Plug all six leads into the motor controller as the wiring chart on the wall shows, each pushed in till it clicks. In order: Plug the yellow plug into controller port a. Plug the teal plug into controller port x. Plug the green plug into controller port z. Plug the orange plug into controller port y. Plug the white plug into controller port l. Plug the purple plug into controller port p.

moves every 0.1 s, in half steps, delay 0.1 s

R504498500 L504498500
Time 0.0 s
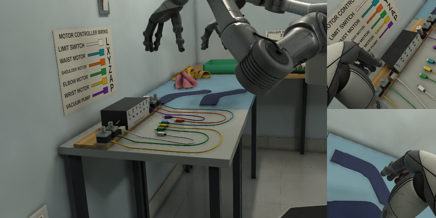C516 R558540657500600500428500569104t509490633i525612635m507613635r489613631e644493695 L501526518500600500572500431104t509510633i525388635m507387635r489387631e556535448

B500502504
B500508513
B500515526
B499522539
B499529550
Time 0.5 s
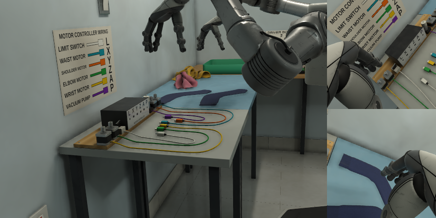C516 R550540649500600500424500565104t509490633i525612635m507613635r489613631e637492692 L501526507500600500576500435104t509510633i525388635m507387635r489387631e558535441

B498535560
B497539568
R502498499 B497542574
L504496499 B497544577
B497544577
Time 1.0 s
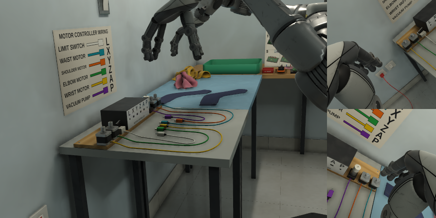C516 R516540595500600500410500543104t509490633i525612635m507613635r489613631e586492659 L507526446500600500590500457104t509510633i525388635m507387635r489387631e581536397

B497543575
B498540570
B498536563
B498531554
B499525543
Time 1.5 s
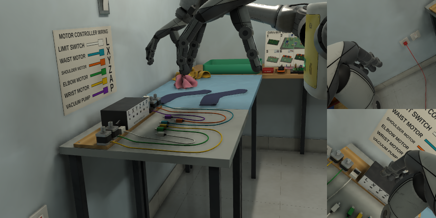C516 R499540541500600500402500519104t509490633i525612635m507613635r489613631e551492620 L526526394500600500598500481104t509510633i525388635m507387635r489387631e610535364

B500518531
B500510518
hold
hold
hold
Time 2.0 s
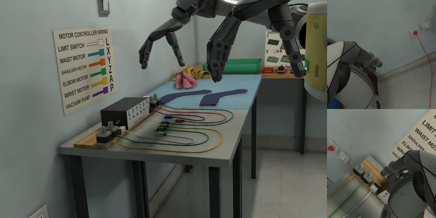C516 R497540528500600500401500513104t509490633i525612635m507613635r489613631e544493610 L533526383500600500599500487104t509510633i525388635m507387635r489387631e618535357

hold
hold
R503498500 L503498500 E494500
E474499
E443498
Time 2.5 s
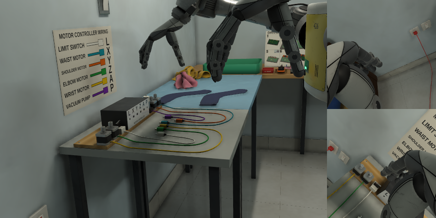C516 R497540528500600500401500513104t509490633i525612635m507613635r489613631e544492610 L533526382500600500599500487104t509510633i525388635m507387635r489387631e618535358

E409497
E379497
E361496
E355496
E363496
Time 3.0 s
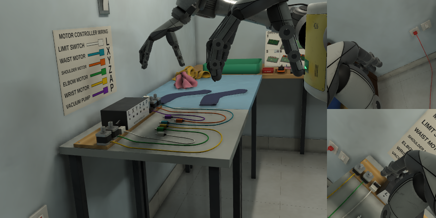C516 R497540528500600500401500513104t509490633i525612635m507613635r489613631e544492610 L533526382500600500599500487104t509510633i525388635m507387635r489387631e618535358

E383497
E414498
hold
hold
hold
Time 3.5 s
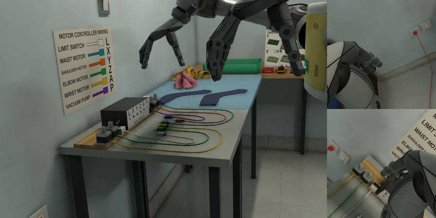C516 R497540528500600500401500513104t509490633i525612635m507613635r489613631e544492610 L533526383500600500599500487104t509510633i525388635m507387635r489387631e618535358

hold
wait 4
Ri498500500m499490500r500496501
Ri495500500m498463491r499475498
Ri493500500m499442467r499439478
Ri494500499m501450450r500438450
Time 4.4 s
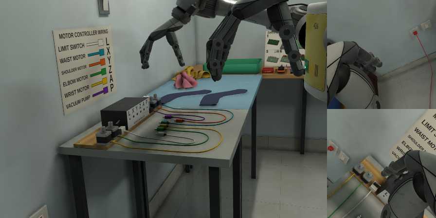C516 R497540528500600500401500513092t509490633i521612635m505585631r488595631e544492610 L533526383500600500599500487104t509510633i525388635m507387635r489387631e618535358

Rm501475461r502463445
Rm501494483
Rm501498493r501501489
Rm500499495r500500496
R501500504500502500500t501504501i500501500r500500498
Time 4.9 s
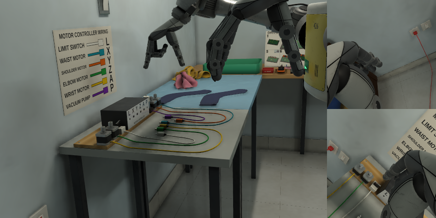C516 R497540528500600500401500513071t509490633i517608636m506547585r489544573e544492610 L533526383500600500599500487104t509510633i525388635m507387635r489387631e618535358

R503506507499508503500t501508501i499497500m500500498
R505514513496516506500t502510501i500494500
R507522519495524509500t502510500i500491500
R509526522495530509500t502509500i500490500
R509528522495534509500t502509500i500490500
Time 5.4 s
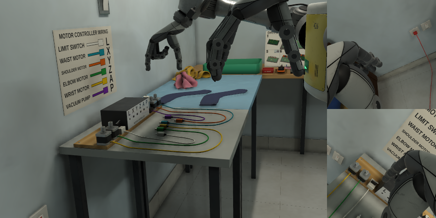C516 R497543530497600498403497524056t510501634i516601636m507547580r489544572e544494610 L533526383500600500599500487104t509510633i525388635m507387635r489387631e618535358

R509530522495534510500t502510500i500491500
R510532524495534510500t502510500i500491500
R510532524495536510500t502509500i500490500
R510530524495536510500t502509500i500490499e493504488
R509530522495536510500t501508500i500489499e494492485
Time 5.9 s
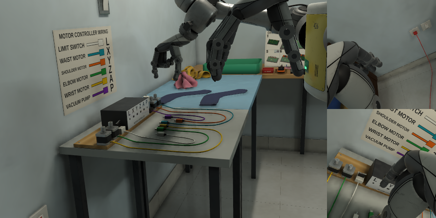C516 R499552537485599495418490556032t513517634i516583636m507547580r489544572e543497609 L533526383500600500599500487104t509510633i525388635m507387635r489387631e618535358

R509530522495534510500t501507500i500494500e495486483
R509532522495534510500t501507500i500496500e495486481
R510530524493534509500t501502500i500496500e496486478
R510530524493536509500t501503500e494492479
R509532522495536509500t500504499i500494499r500500499e492494473
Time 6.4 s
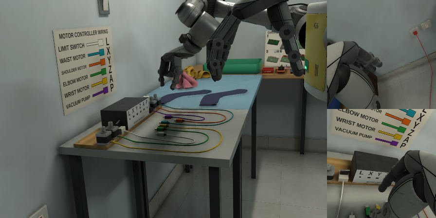C516 R500561543474597496441488580018t515526634i517574635m507547580r489544572e542494605 L533526383500600500599500487104t509510633i525388635m507387635r489387631e618535358

R509530522495534510500t500499500i499500500r501500500e492494473
R509530522495534510500t500501500i500499500r501500500e492498473
R509530522495536509500t501508498i501493498m500500498r500500499e491500471
R507530523495536509500t500501500i500501500m500501500r499500500e492500473
R509530522494534511500m500500501e492500475
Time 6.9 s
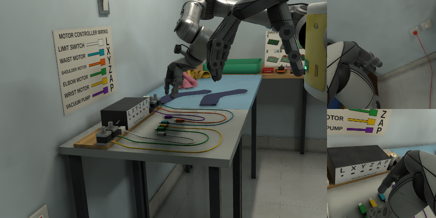C516 R501569548466594501468488594012t515530634i517570635m507547580r490544571e540493600 L533526383500600500599500487104t509510633i525388635m507387635r489387631e618535358

R509532522494534511500r500500501e492502475
R509532522495536509500e492504473
R508532520495536509500e492506473
R506530521495534509500e493504477
R506530521493534509500e495504481
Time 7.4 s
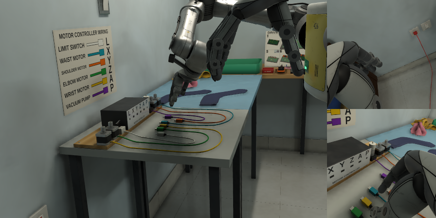C516 R503577554458590508501492600015t515529634i517573635m507547580r489544572e538493594 L533526383500600500599500487104t509510633i525388635m507387635r489387631e618535358

R509530522493534509500e494510485
R508528520495532509500e494516490
R507524517497528508500e494512491
R505518513496522506500e496504484
R504512509497514503500e498500490
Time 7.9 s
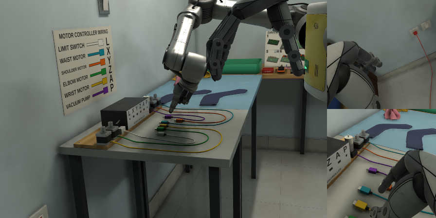C516 R504585559454587517531498595015t515529634i517573635m507547580r489544572e537496591 L533526383500600500599500487104t509510633i525388635m507387635r489387631e618535358

R502504506499506503500e499500498
Re499502498
R503498503
hold
R497502503
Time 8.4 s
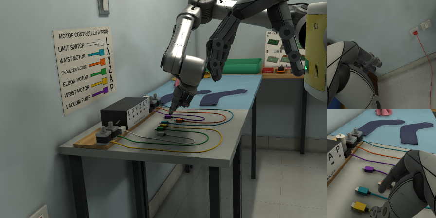C516 R504587560453586519537500593015t515529634i517573635m507547580r489544572e537495590 L533526383500600500599500487104t509510633i525388635m507387635r489387631e618535358

R485512510
R472526517500498500500
R463536521
R465542520500498500500
R477542513
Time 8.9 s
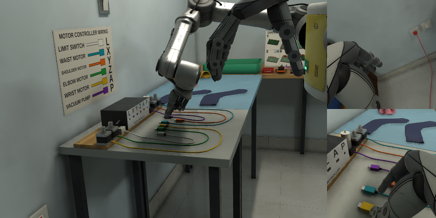C516 R497593564454587519536499593015t515529634i517573635m507547580r489544572e536501590 L533526383500600500599500487104t509510633i525388635m507387635r489387631e618535358

R492538507498498501500
R499530503
R503524501
R503514501
hold
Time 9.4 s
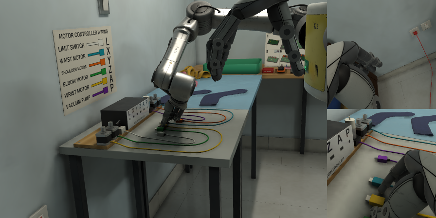C516 R495602565453587518536500593014t515529634i517573635m507547580r489544572e535506590 L533526383500600500599500487104t509510633i525388635m507387635r489387631e618535358

hold
Rt500501500i500499500
Rt501504500i500496500
hold
Ri500496500
Rt501504500i500496500
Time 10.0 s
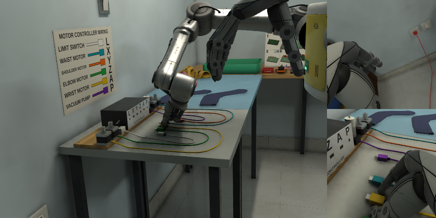C516 R495602564453587517535501594011t515531634i517569635m507547580r489544572e535506590 L533526382500600500599500487104t509510633i525388635m507387635r489387631e618535358

Ri500496500
Ri500495500
Rt500504500i500495500
Rt501504500i501495500
Rt501505500i501495500
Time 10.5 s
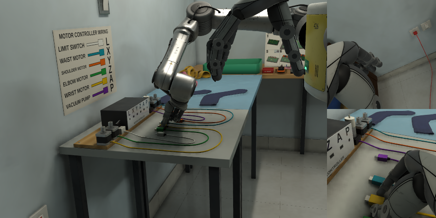C516 R495602564453587517535501594006t516533634i517563636m507547580r489544572e535506590 L533526382500600500599500487104t509510633i525388635m507387635r489387631e618535358

Rt501508498i501493498m500500499r500500499
Rt502518494i503483493m500500497r500500497
Rt503528489i505474487m500500496
Rt503529488r500500497
R503496501t503529489i504474488m500500497r500500497
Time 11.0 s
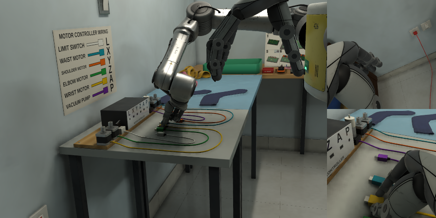C516 R495602565453587517535501594003t516534634i518560635m507547578r489544569e535506590 L533526383500600500599500487104t509510633i525388635m507387635r489387631e618535358

R503478501t503529489i505474488m500500497r500500497
R500456506t503524492i504478491m500500497r500500497
R493442520t501515496i501486495m500500497r500501497
R486448540t501513496i502487495m500500497r500501497
R477468561500502500500t501513496m500500497r500501497
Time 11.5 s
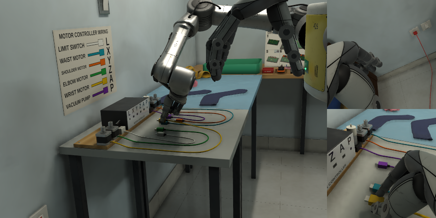C516 R494595566453587517535500594003t516535634i517562636m507547573r489544564e536501592 L533526382500600500599500487104t509510633i525388635m507387635r489387631e618535358

R469490575t501513496m500500497r500501497
R468500577t501513496m500500497
R471500569t501514496m500501498r500501499
R479498556t502516495i503485494m500501498r500501499
R487498537t501514496i502487495m500501499
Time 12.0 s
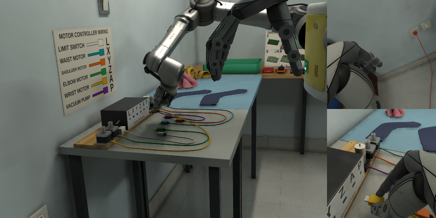C516 R486591584454587518536500593004t516535634i517561635m507547569r489546561e540498604 L533526383500600500599500487104t509510633i525388635m507387635r489387631e618535358

R495500519t501514496
Rt501514496
R501498502t501514496
Rt501514496
R501498502
R495498504498502501500
